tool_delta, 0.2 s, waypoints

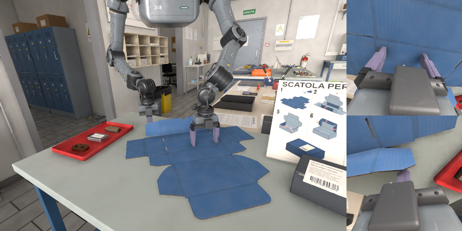R -133 347 782, 0 100 0, -98 0 -21, 0. L 123 362 644, 0 100 0, -98 0 -21, 94. Base. Camera 377, -1 35 94, 100 4 0

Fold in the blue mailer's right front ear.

R499500500 L498499508500500500500 B500500500
